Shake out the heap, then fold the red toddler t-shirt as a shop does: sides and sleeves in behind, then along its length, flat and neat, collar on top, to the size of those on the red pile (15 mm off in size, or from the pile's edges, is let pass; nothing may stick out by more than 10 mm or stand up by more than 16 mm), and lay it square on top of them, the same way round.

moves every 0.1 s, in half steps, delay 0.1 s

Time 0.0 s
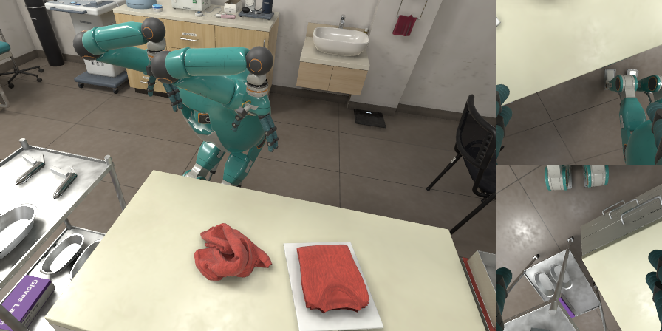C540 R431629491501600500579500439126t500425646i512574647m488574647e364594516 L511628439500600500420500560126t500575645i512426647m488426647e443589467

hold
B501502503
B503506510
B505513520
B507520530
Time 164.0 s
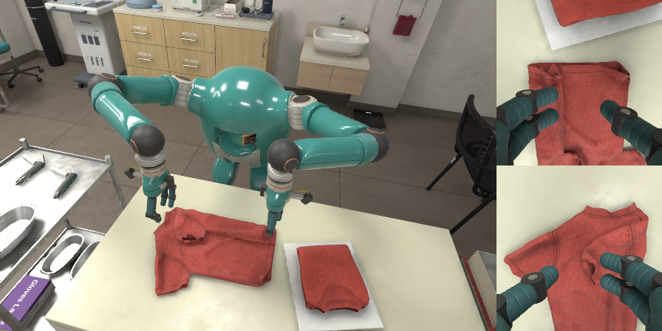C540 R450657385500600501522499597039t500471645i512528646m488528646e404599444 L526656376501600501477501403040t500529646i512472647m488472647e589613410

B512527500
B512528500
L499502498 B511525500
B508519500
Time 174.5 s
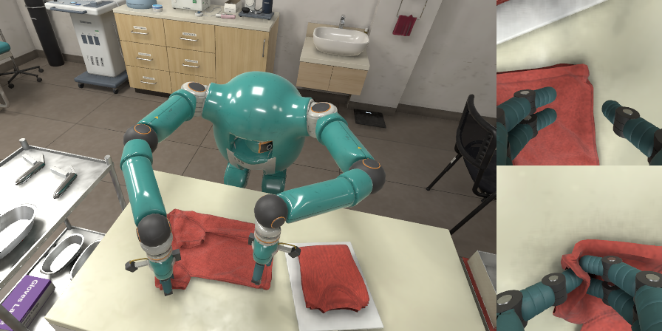C540 R455693352500600500466500594000t500494639i512508642m488508642e430625421 L519678354500600500469500405043t500531645i512470647m488470647e583625392

R497506505t500496503i500502502m500502502
R497508505
R497508505t500497502i500503502m500503502
R497508505t500502500i500500501m500500501
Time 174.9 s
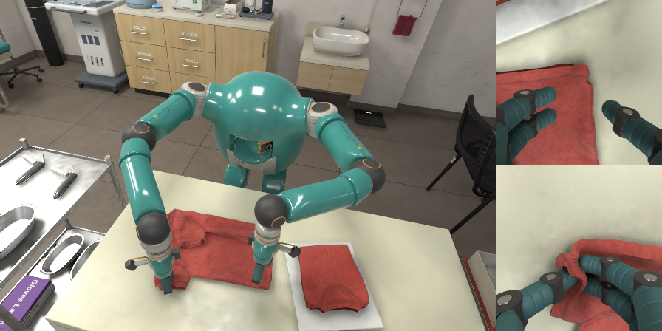C540 R455693353500600500466500594000t500491642i512507643m488507643e429625422 L519678354500600500469500405043t500531645i512470647m488470647e583625392

R498508507t500505499i500499501m500499501
R498508507t500512495i500493498m500493498
R497506505t500513494i500492497m500492497
R497506505t500519489i500487494m500487494
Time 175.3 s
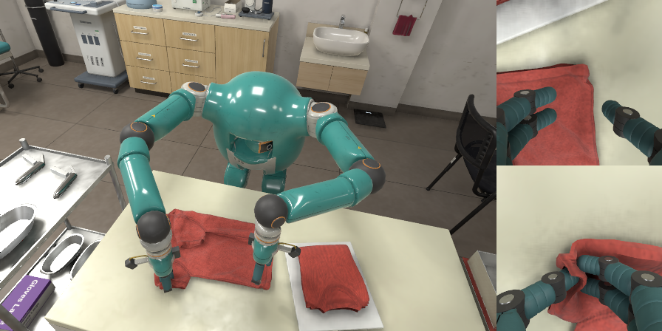C540 R455693353500600500466500594000t500492642i512506643m488506643e427624423 L519678354500600500469500405043t500531645i512470647m488470647e583625392

Rt500520489i500486494m500486494
Rt500521488i500485493
Rm500485493
R498508501
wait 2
R501490504501506502500 L486504494500498500500
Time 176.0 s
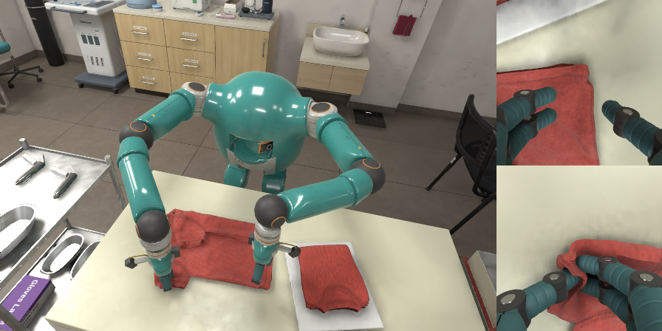C540 R455693354500600500466500594000t500493642i512505643m488506643e427624423 L519678354500600500469500405043t500531645i512470647m488470647e583625392

R502472506501514502500 L473508487500494500500
R502460508500518500500 L471506487500492500500
R501458512500518500500 L477504492500494500500
R503460518496516501500 L485502498500494500500
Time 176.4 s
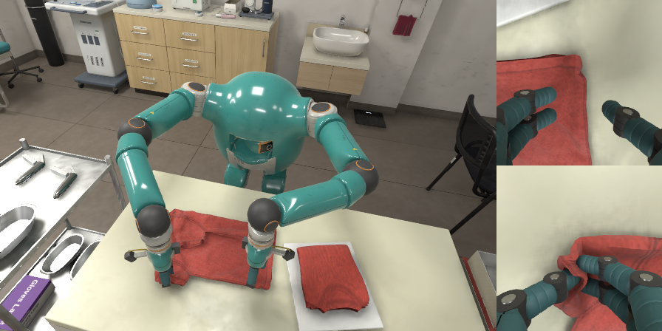C540 R455688355500600500474500597000t500493642i512505643m488506644e426621424 L515679352500600500473500404043t500531645i512470647m488470647e578625391

R505464519492516500500 L488500501
R505466526492516500500 L490500501500496500500
R504466530492516500500i500485493 L492500500
R505472532490518501500 L494500502500498500500
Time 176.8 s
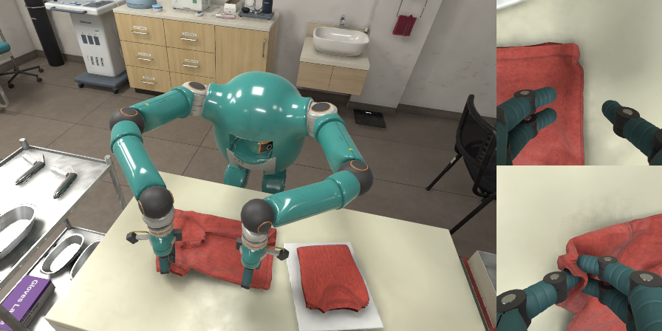C540 R456679359499600496486504599000t500493642i512505643m488506644e420615427 L512679352500600500476500403043t500531645i512470647m488470647e575626391

R507476533490518501500 L493500504500498500500
R508482537490518501500 L493500504500498500500
R507484540485520500500 L493500504
R508486541485520500500 L493500504
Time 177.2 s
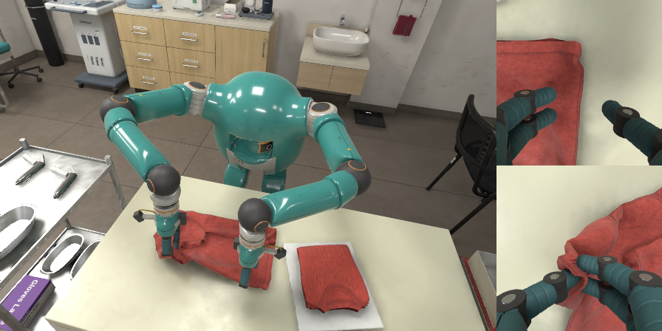C540 R457674367497599488500512599000t500493642i512505644m488506644e413609433 L511679352500600500478500403043t500531645i512470647m488470647e574626391

R510488541485520500500 L493500504
R510494541485520498500e479478527 L493500504
R510498541485520498500 L493502504
R508504543485520498500 L493500504
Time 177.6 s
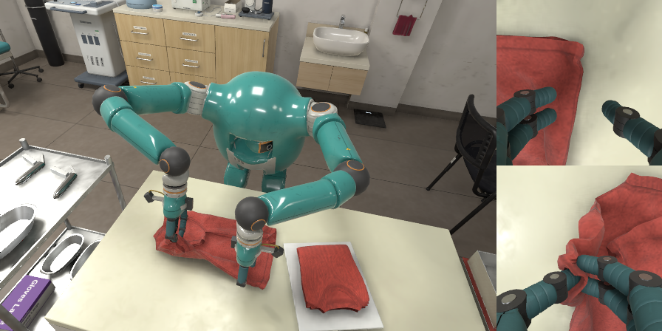C540 R459671376495597476515524596000t500493642i512505644m488506644e407604439 L509679353500600500478500403043t500531645i512470647m488470647e573626391

R509508539485518498500 L492500502
R505506524491512498500
hold
hold
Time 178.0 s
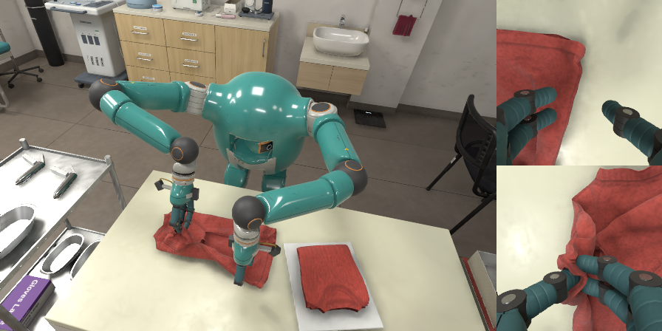C540 R461672383492594467527534590000t500493642i512505644m488506644e404603443 L508680354500600500478500403043t500531645i512470647m488470647e572626391

hold
R500502500500500500500 L479502508512500499500
L459506518526500495500
L455510523529500492500
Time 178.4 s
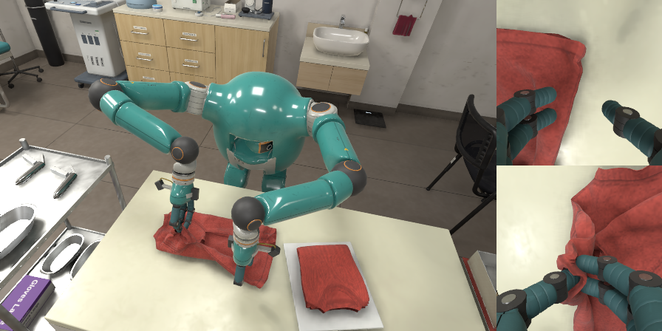C540 R461672383492594467527533590000t500493642i512505644m488506644e404603443 L506680354500600503478503403043t500531645i512470647m488470647e569626391

R500500500 L461514524527500492500
L466518526524500495500
L470524527520500496500
L477532527515500496500
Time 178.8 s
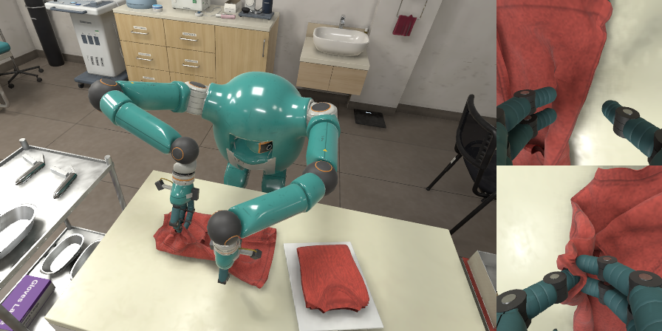C540 R461673383492594467527533590000t500493642i512505644m488506644e404603443 L497683360505597524478524405043t500531645i512470647m488470647e552629393

L482534526513500496500
L490522517
L497508505502500499500
hold
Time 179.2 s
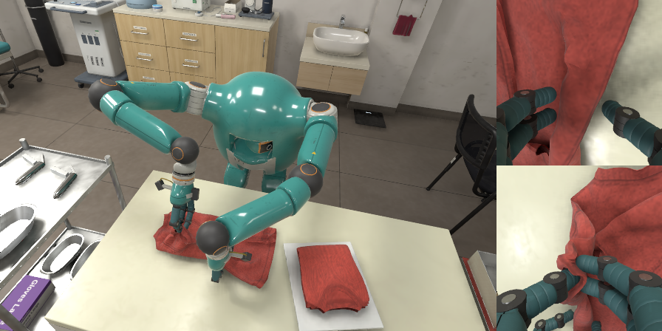C540 R461673383493594467527533590000t500493642i512505644m488506644e404603443 L493689365508594533479534408043t500531645i512470647m488470647e545633395

L500500500
L499500502
L497502511
L496502522
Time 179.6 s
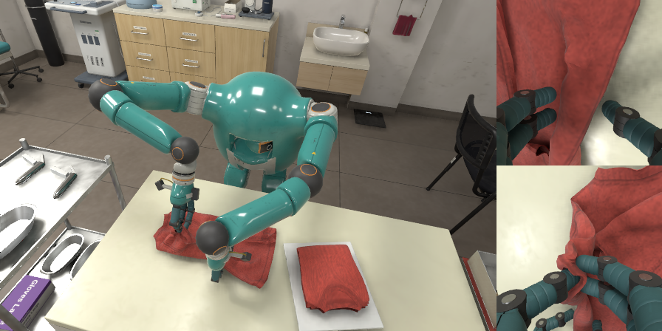C540 R461673383493594467527533590000t500493642i512505644m488506644e404603443 L493689366508594533479534408043t500531645i512470647m488470647e545633395

L501502525
L508500523
L514498519
L516498514
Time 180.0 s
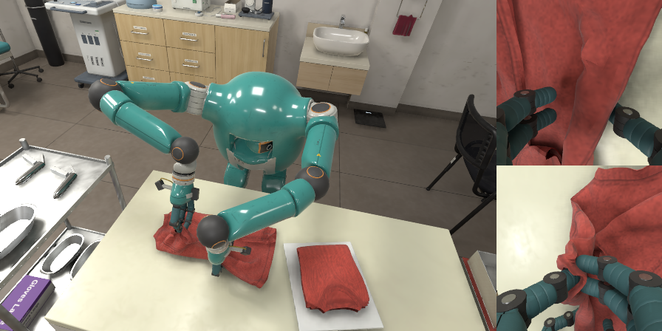C540 R461673383493594467527533590000t500493642i512505644m488506644e404603443 L493689371508594533479534408043t500531645i512470647m488470647e550634393

L522500504
L526500495
L526500488
L528498488
